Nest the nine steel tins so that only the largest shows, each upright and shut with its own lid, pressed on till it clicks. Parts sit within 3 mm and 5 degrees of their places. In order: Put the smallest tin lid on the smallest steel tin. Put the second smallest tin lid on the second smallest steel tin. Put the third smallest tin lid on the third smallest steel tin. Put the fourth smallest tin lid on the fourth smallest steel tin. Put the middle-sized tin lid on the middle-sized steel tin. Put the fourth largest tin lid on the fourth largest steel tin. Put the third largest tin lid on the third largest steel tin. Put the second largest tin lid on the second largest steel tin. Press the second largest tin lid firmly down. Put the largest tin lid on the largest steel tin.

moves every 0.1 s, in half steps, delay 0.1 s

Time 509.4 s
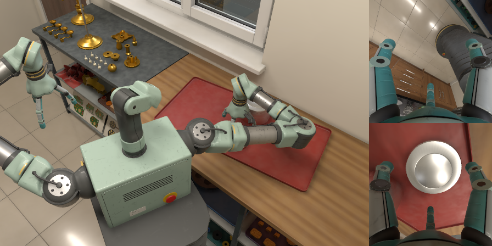C546 R555757492500600500400500500142t500417646i569540647m431540646e598706436 L378698460500600500590500544142t500582647i571459647m429459647e334659408

R515476522t500504500i496498500m505497500
R516478523t500503500i496498500
R519480523t500504500i496498500m504498500
R519480523t500504500i496498500m504497500
R518480525t500504500i496498500m504497500e495494521
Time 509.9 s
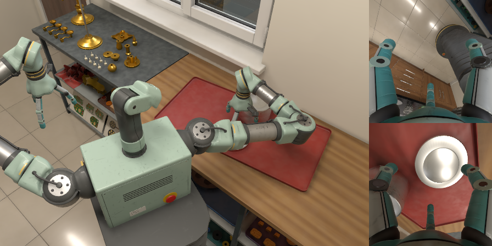C546 R559753497500600500400500500131t500423647i563536647m438536647e598704439 L378698460500600500590500544142t500582647i571459647m429459647e334659408

R519480526t500504500i496498500m504498500
R519482526t500504500i496498500m504498500
R519484526t500504500i496497500m504498500
R518484525t500504500i496497500m504497500
R519484526t500504500i496497500m504497500
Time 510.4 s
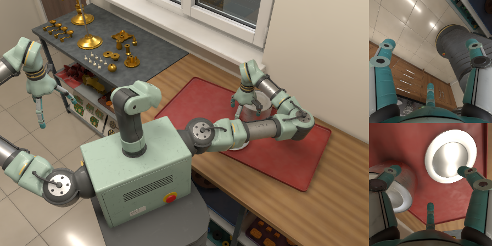C546 R564749503500600500400500500118t500430647i557533647m444533647e597702443 L378698460500600500590500544142t500582647i571459647m429459647e334659408

R519484526t500504500i496498500m504497500
R519484526t500504500i496498500m505498500
R519484526t500504500i496498500m505498500
R519484526t500504500i496498500m505498500
R519486526t500504500i496498500m505497500
